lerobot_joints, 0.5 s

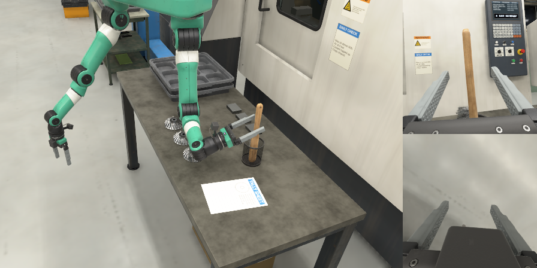R joints 15 33 21 0 -54 -15, 352 -295 496, 0 0 -100, 0 -100 0, 80. L joints 46 8 82 67 93 90, 46 570 908, -70 60 39, 66 75 2, 80. Torso joints 144. Base. Camera 1083 992 1627, -68 -44 -58, -57 82 4
{"right_j1.pos": 15.2, "right_j2.pos": 33.3, "right_j3.pos": 20.5, "right_j4.pos": 0.0, "right_j5.pos": -53.9, "right_j6.pos": -15.2, "right_grip.pos": 100, "left_j1.pos": 46.2, "left_j2.pos": 8.2, "left_j3.pos": 82.1, "left_j4.pos": 66.8, "left_j5.pos": 92.9, "left_j6.pos": 89.8, "left_grip.pos": 100, "t1.pos": 143.7, "forward.pos": 0.0, "left.pos": 0.0, "turn_left.pos": 0.0}

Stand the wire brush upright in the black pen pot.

{"right_j1.pos": 15.2, "right_j2.pos": 33.4, "right_j3.pos": 20.4, "right_j4.pos": 0.0, "right_j5.pos": -53.8, "right_j6.pos": -15.2, "right_grip.pos": 100, "left_j1.pos": 35.4, "left_j2.pos": 9.7, "left_j3.pos": 85.4, "left_j4.pos": 65.2, "left_j5.pos": 100.8, "left_j6.pos": 81.0, "left_grip.pos": 100, "t1.pos": 143.7, "forward.pos": -0.2, "left.pos": 0.1, "turn_left.pos": 0.0}
